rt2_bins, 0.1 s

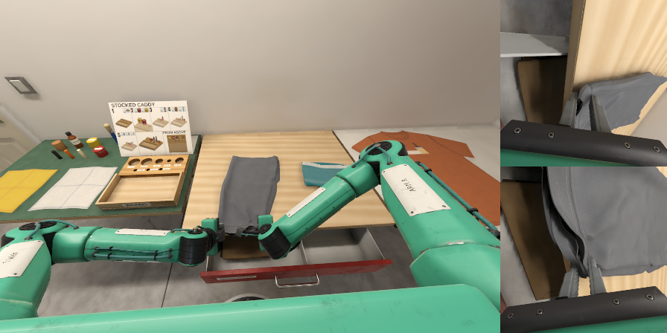R 429 -65 174, 58 9 -81, 81 1 58, 15. L 426 93 177, 58 -22 -79, 81 0 59, 20. Base. Camera 136 -4 819, 70 -4 -71, -6 -100 0

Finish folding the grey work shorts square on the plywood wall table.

0 128 128 128 128 128 128 227 128 128 128 129 127 128 222 128 128 128
